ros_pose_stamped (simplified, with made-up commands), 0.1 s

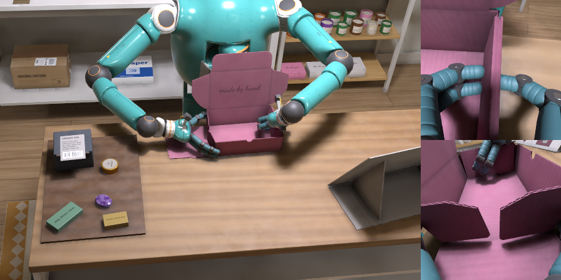R 488 -92 34, -6 97 -25, 99 3 -11, 126, tips 0 -92 134, 12 92 134, -12 91 135. L 442 121 22, -64 -8 -77, -7 100 -4, 14, tips 0 15 127, 12 -15 129, -12 -17 129. Base. Camera 1993 -356 1373, -73 12 -67, 13 99 5
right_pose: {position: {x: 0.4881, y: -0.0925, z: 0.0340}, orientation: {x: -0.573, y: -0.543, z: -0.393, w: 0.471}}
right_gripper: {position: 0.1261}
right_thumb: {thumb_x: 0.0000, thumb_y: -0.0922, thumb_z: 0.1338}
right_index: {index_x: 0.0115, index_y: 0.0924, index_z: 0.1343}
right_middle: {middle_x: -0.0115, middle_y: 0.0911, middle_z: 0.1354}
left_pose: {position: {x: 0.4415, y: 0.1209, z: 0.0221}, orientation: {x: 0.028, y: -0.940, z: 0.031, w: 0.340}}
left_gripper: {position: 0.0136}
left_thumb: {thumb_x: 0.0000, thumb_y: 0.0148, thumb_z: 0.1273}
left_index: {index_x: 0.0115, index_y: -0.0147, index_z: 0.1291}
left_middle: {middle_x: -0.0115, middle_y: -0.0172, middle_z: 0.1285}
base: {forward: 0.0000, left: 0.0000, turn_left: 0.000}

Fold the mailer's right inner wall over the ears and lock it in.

right_pose: {position: {x: 0.4882, y: -0.0922, z: 0.0340}, orientation: {x: -0.573, y: -0.543, z: -0.393, w: 0.471}}
right_thumb: {thumb_x: 0.0000, thumb_y: -0.0851, thumb_z: 0.1383}
right_index: {index_x: 0.0115, index_y: 0.0874, index_z: 0.1379}
right_middle: {middle_x: -0.0115, middle_y: 0.0840, middle_z: 0.1395}
left_pose: {position: {x: 0.4409, y: 0.1238, z: 0.0216}, orientation: {x: 0.027, y: -0.939, z: 0.031, w: 0.341}}
left_gripper: {position: 0.0000}
left_thumb: {thumb_x: 0.0000, thumb_y: 0.0008, thumb_z: 0.1197}
left_index: {index_x: 0.0115, index_y: 0.0003, index_z: 0.1215}
left_middle: {middle_x: -0.0115, middle_y: -0.0069, middle_z: 0.1245}
base: {forward: 0.0001, left: 0.0001, turn_left: 0.000}
